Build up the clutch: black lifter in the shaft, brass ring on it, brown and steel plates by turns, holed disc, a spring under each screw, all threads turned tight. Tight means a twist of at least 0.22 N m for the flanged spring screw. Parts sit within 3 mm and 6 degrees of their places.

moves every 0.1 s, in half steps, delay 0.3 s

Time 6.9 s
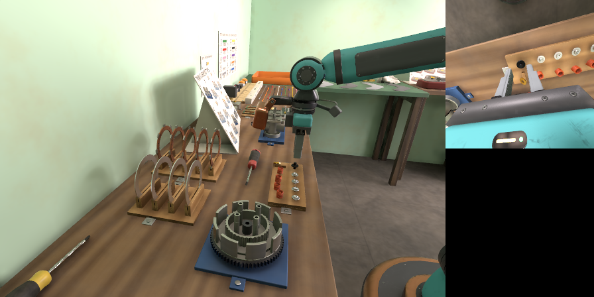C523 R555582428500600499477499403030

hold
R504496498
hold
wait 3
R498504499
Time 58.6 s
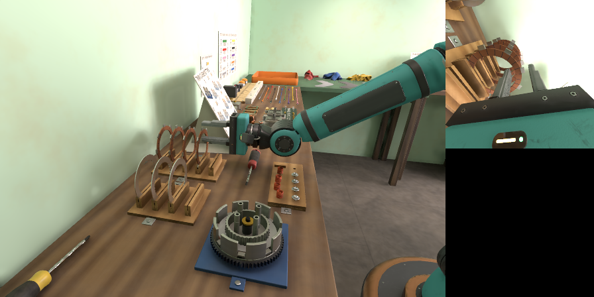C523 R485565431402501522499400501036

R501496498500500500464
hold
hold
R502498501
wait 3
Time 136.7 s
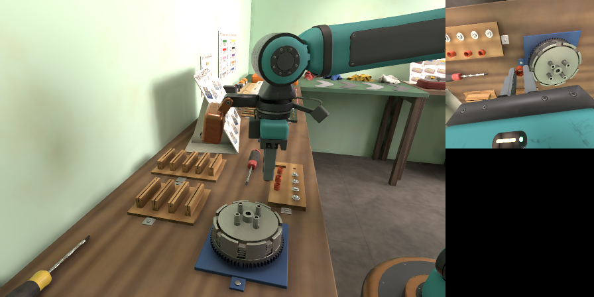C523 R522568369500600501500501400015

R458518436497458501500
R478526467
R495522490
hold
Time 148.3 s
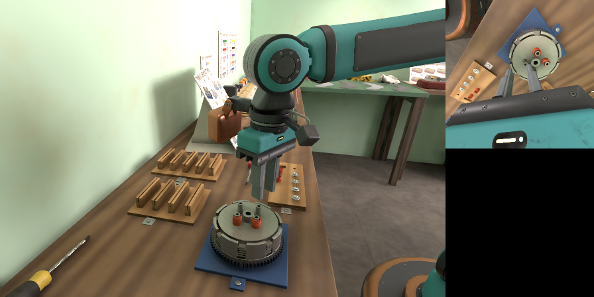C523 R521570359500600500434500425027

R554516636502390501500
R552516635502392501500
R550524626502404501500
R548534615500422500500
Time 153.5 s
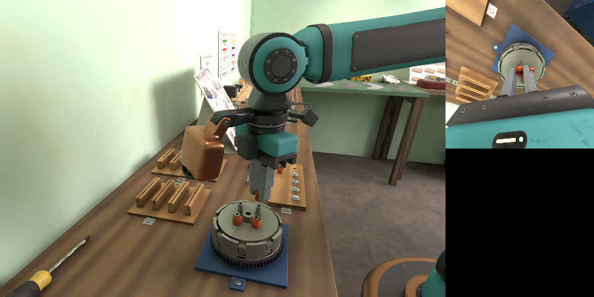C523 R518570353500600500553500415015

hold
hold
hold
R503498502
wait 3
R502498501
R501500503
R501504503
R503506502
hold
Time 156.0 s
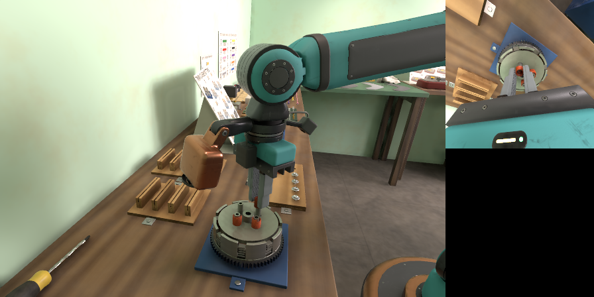C523 R517573353500600500553500415015

R502516501
R502522501
R503522502
R503514502
R503506502500500500510
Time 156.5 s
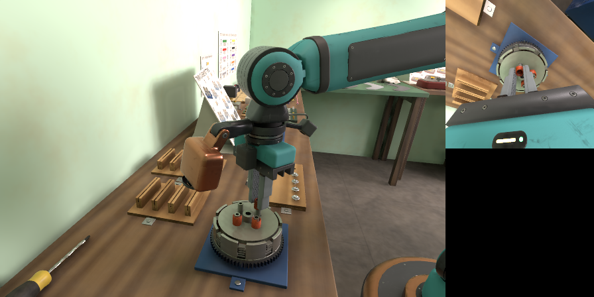C523 R517575354500600500553500415015

R502498501500500500508
hold
hold
R503494499
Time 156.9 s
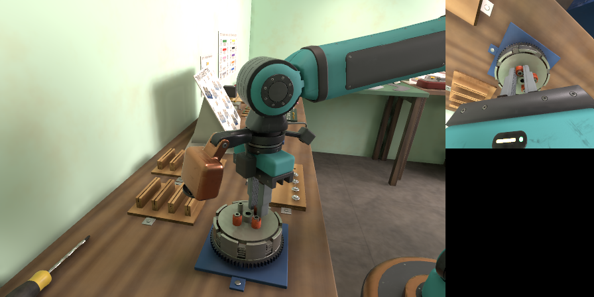C523 R518578354500600500553500415015

R503480499
R503464502500500500504
R508454514500502500500
R514454530500508500500
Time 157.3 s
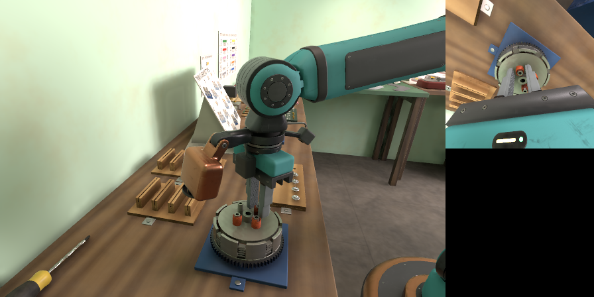C523 R517578354500600500553500415023

R527466562500530500500
R538482590500554500500
R546498614502576501500
R550506626502590501500
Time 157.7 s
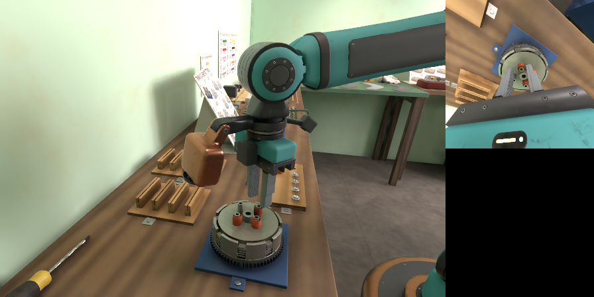C523 R518572355500600500552500414027

R553512630502596501500
R553514633500600500500
R553514633500600500500
R553514633502602501500
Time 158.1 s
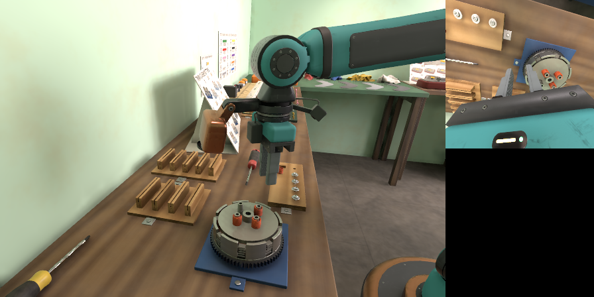C523 R525570373500600500515500401027

R553516630503600499500
R552518627503594499500
R546528614501576498500
R539538596503554499500
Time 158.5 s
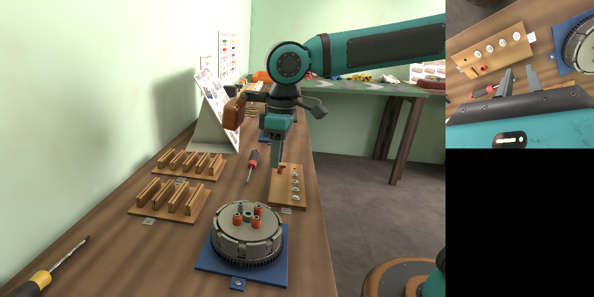C523 R533573396500600499455499411027

R525540561503530499500
R514536530
R505524508
R502510501
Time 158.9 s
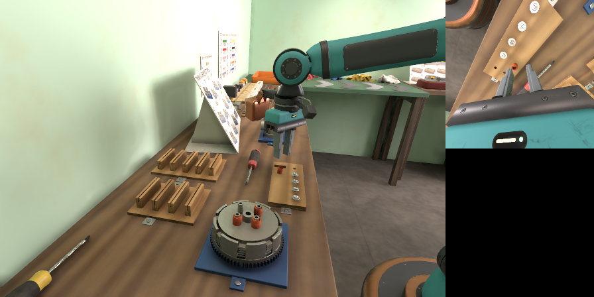C523 R541578416500600499418499442027

hold
hold
hold
hold
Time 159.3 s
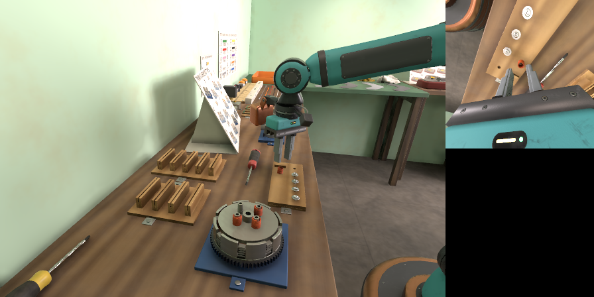C523 R543583420500600500415500447027

hold
R501498498
hold
hold
R501498498
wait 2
R501504498
R498512499
R497526498
R498534499
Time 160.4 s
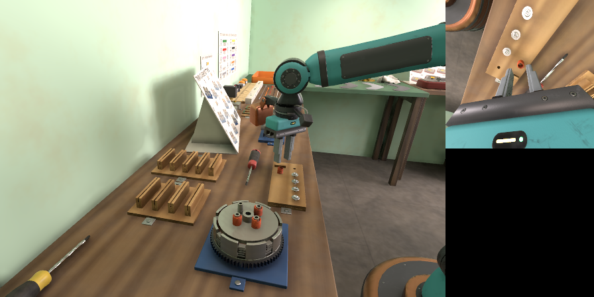C523 R543583420500600500415500447027

R501534498
R503528499
R503518499
hold
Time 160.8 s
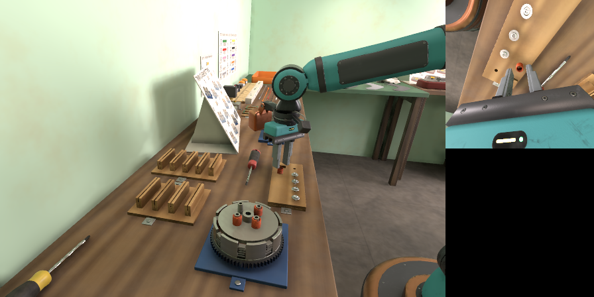C523 R542588420500600500415500447027

hold
hold
R500496500500500500472
hold
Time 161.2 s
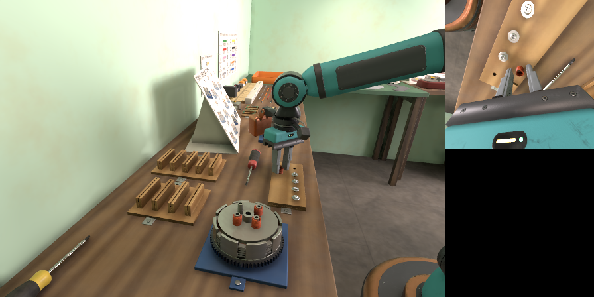C523 R542591420500600500415500447027

hold
R503498499
hold
hold
hold
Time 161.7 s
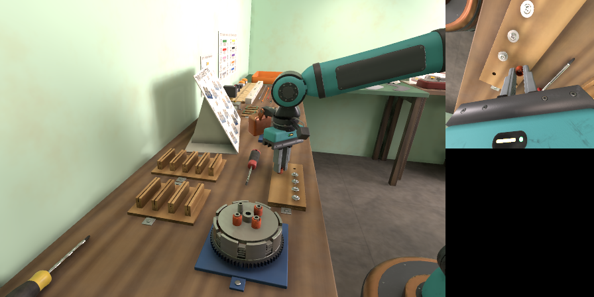C523 R542591420500600500415500447015

R500482500
R501462498
R496440491
R492430476
R475432446
R460442418
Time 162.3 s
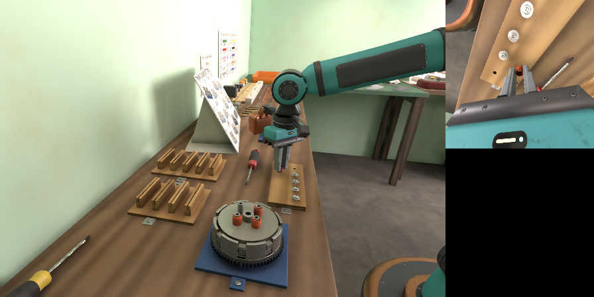C523 R542588420500600500415500447015

R445454392
R439462379
R436468372
R436470372
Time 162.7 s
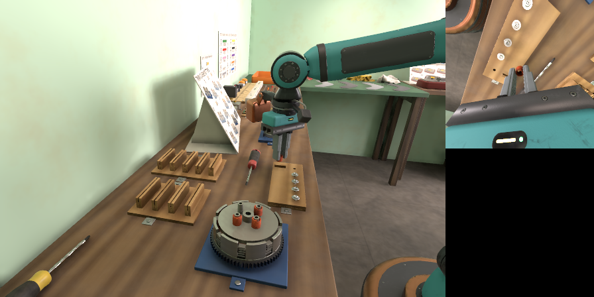C523 R538577412500600501415500447015

R436470372
R436470372
R436472372
R437478375
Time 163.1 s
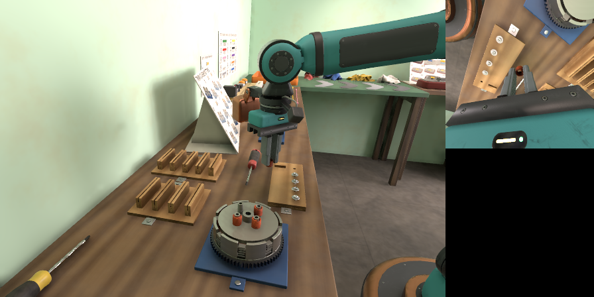C523 R527571391500600501415501447015

R443490388
R453504406
R472518440
R488526471
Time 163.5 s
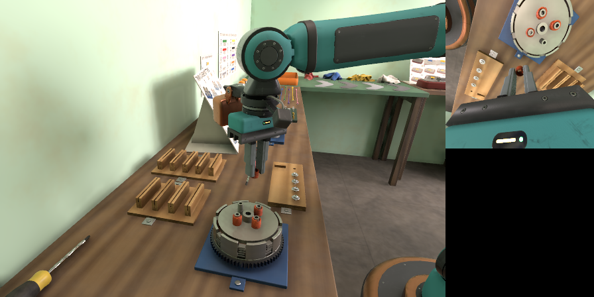C523 R516567368500600501415501447015

R498518492
hold
hold
hold
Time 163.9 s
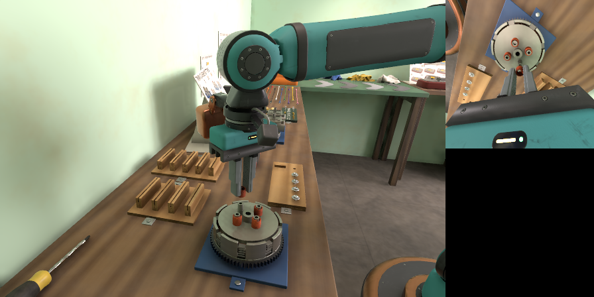C523 R509569355501600501415501447015

hold
R503498502
hold
R504498505
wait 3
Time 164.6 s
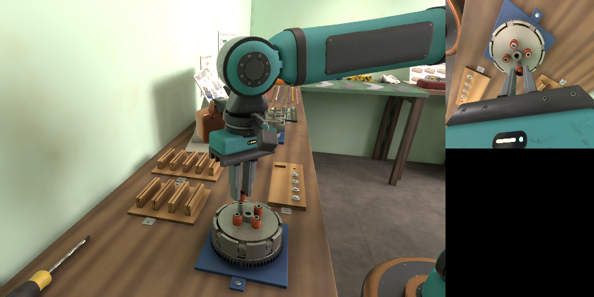C523 R509571355500600500415500447015

hold
R504498500
R504502500
R504504500
R502506501
R502504501
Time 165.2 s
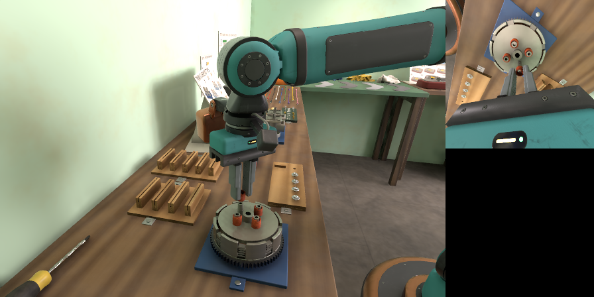C523 R509571356500600500415500447015

R502502501
R502502501
R502504501
hold
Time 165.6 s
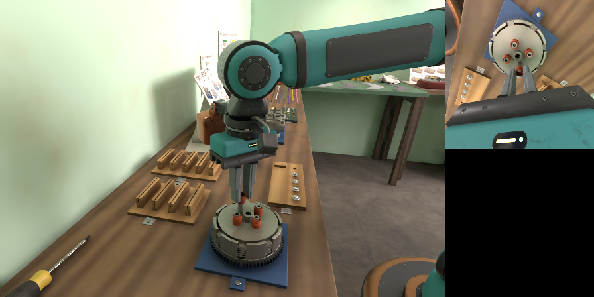C523 R510572356500600500415500447015

hold
R502502501
R500500500
R500502500
R502504501
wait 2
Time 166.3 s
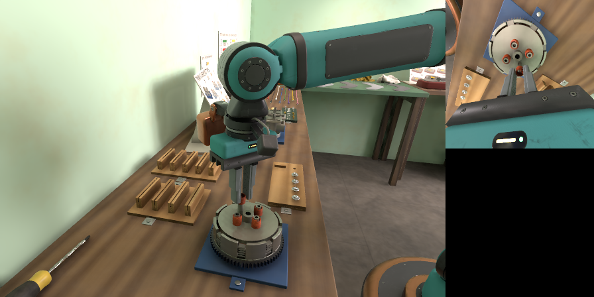C523 R510573356500600500415500447015

hold
hold
hold
hold
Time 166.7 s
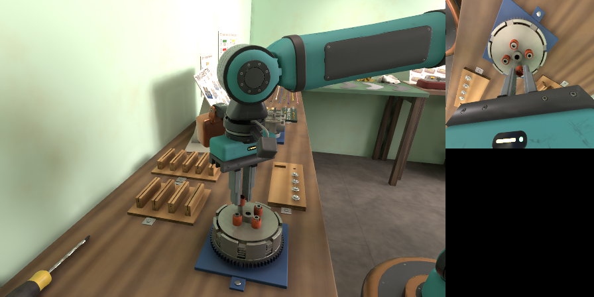C523 R509573355500600500415500447015

R503496499
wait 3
R502506501
R502516501
R502522501
R502522501
hold
R502504501499500502510
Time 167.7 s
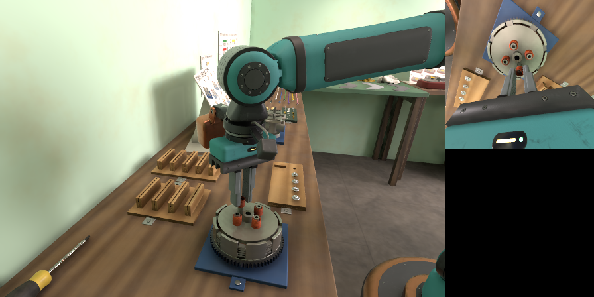C523 R509575355500600500415500447015

R502498501500500500508
hold
R502498501500500500500
R503494502
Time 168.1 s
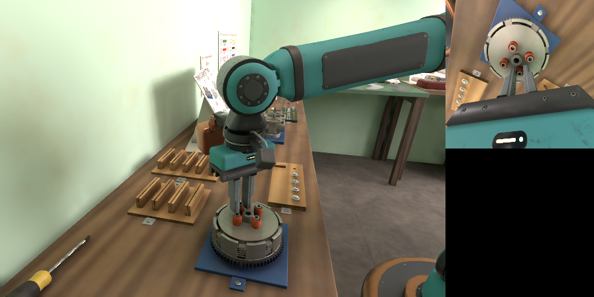C523 R509578355500600500415500447025

R503480502
R505462503500500500504
R514454509500496500500
R528456523500486500500
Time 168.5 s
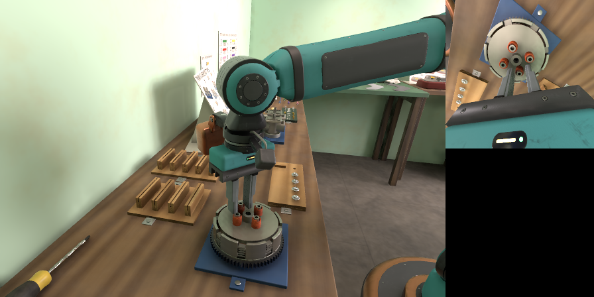C523 R509578355500600500415500447023

R556474547500456500500
R582490568500426500500
R600508585500402500500
R607516589500392500500
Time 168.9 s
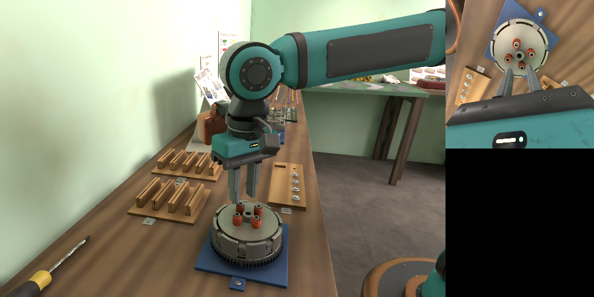C523 R511572357500600500417500445027

R608526592500388500500
R605532588500388500500
R596542580500402500500
R580548567500420500500
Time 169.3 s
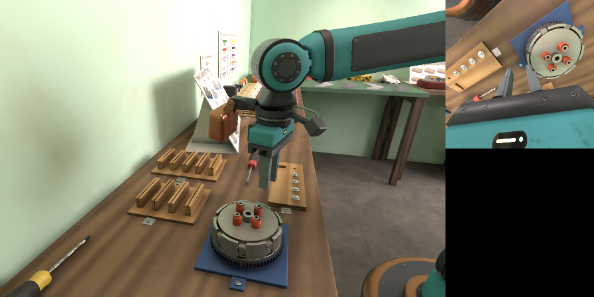C523 R526572370500600500455500411027

R552550545500452500500
R527542522500476500500
R508526505
hold
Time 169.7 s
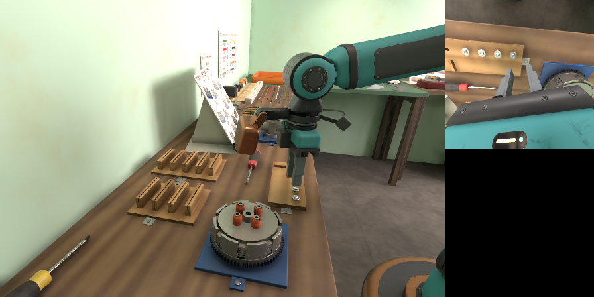C523 R543579384500600500514500401027

hold
hold
hold
hold
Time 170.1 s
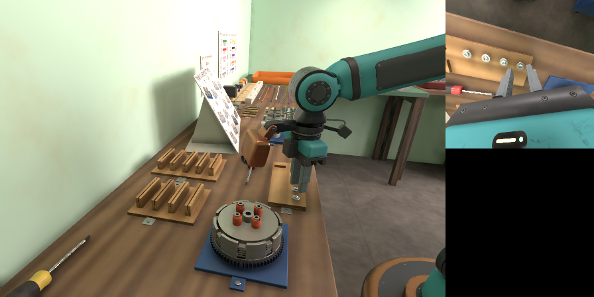C523 R546585387500600500525500403027

hold
R501500498
hold
hold
R502498501
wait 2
R500504500
R498512499
R497524498
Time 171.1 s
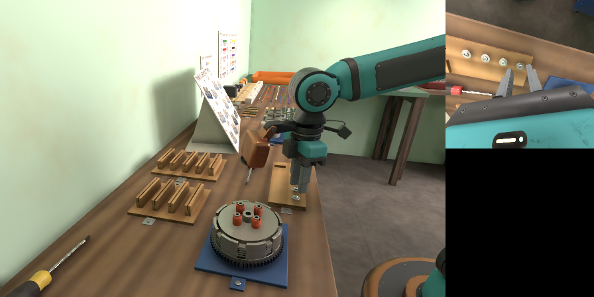C523 R546585387500600500524500403027

R499532497500498500500
R501532498
R503528499
R502518501
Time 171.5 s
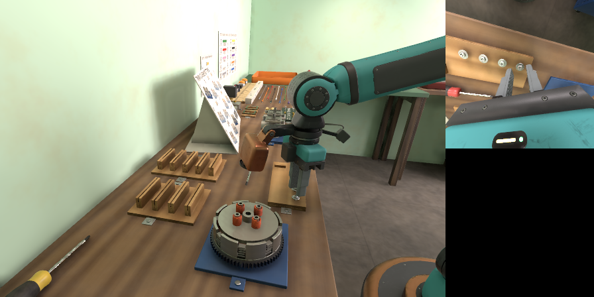C523 R545588387500600500525500403027

hold
hold
R503496499
R503496499500500500472
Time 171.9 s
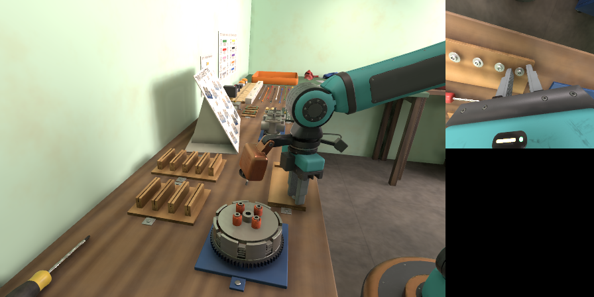C523 R545593386500600500525500403027

hold
hold
hold
hold
hold
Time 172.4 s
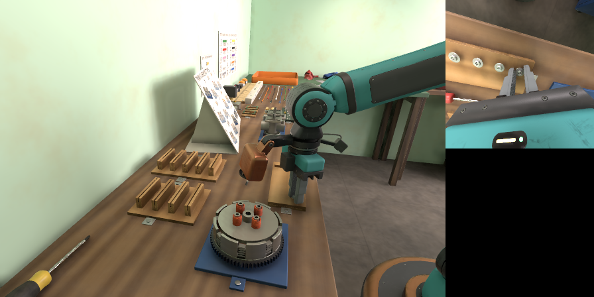C523 R545593386500600500525500403017

R502482501
R502464501
R499440497500494500500
R494430491500486500500
R481430478500458500500
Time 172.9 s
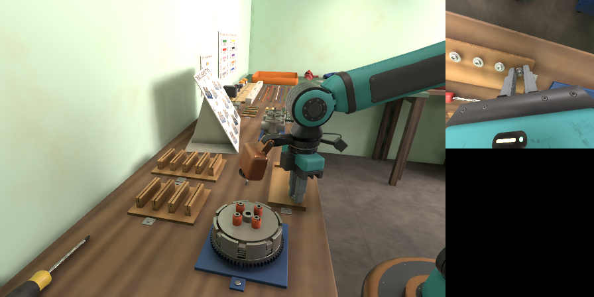C523 R545592386500600500525500403016

R468442465500430500500
R460456455500406500500
R458466454500396500500
R458472454500392500500
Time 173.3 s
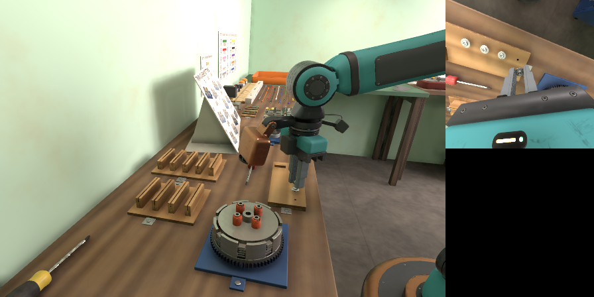C523 R543580384500600500539500408016

R456476453498390499500
R456478453498390499500
R454480452498390499500
R456480453500390500500
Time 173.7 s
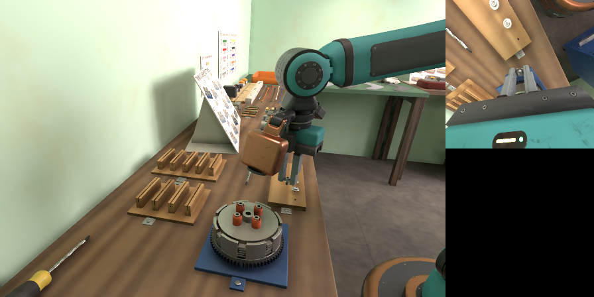C523 R535575376500600501586500449016

R454480452500390500500
R456480453500390500500
R456480453498390499500
R456480453498390499500
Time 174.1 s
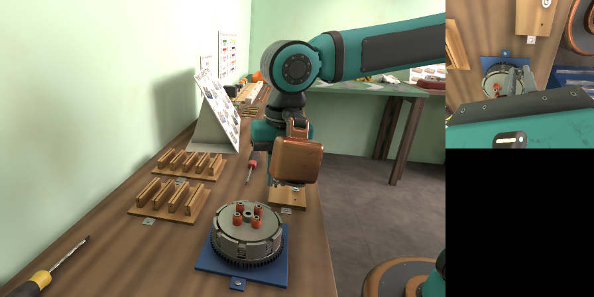C523 R527571368500600501599500514016

R454480452500390500500
R456482451500390500500
R454486452500394500500
R456494451500408500500
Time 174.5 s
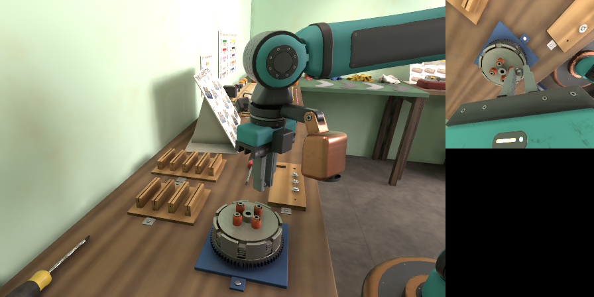C523 R519568359500600500569500573016

R454504452499428502500
R469516466499456502500
R485524483
R498518496
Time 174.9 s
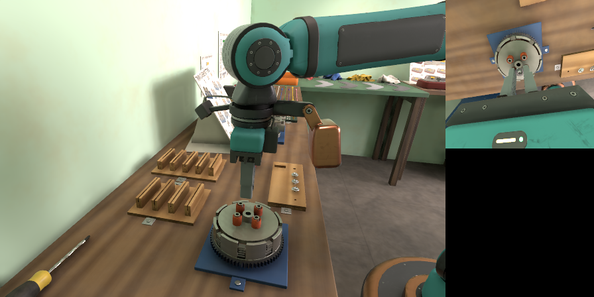C523 R511567350500600501514499599016

hold
R503500502500500500500
hold
R502498501
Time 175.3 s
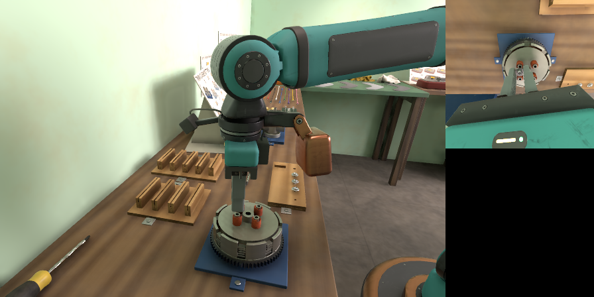C523 R507570347500600500500500600016

hold
R502500501
R503502502
R503508502
R502510501
R502508501
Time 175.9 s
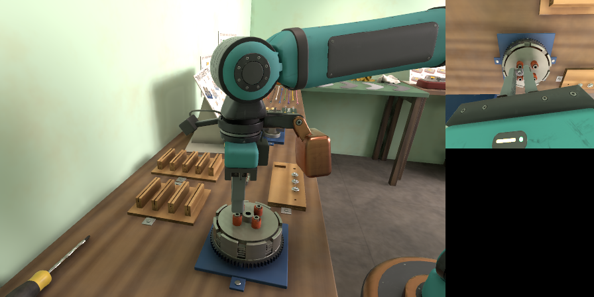C523 R507571347500600500500500600016

R502504501
R503502499
R503502499
R503502499
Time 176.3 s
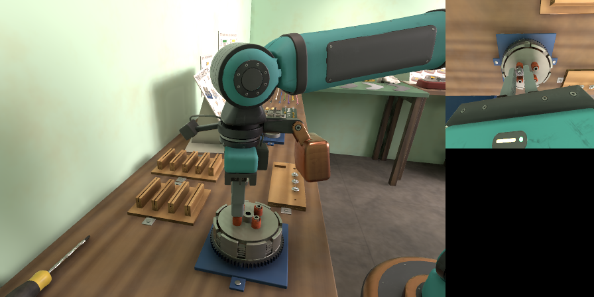C523 R507573347500600500500500600016

hold
hold
hold
R503504502
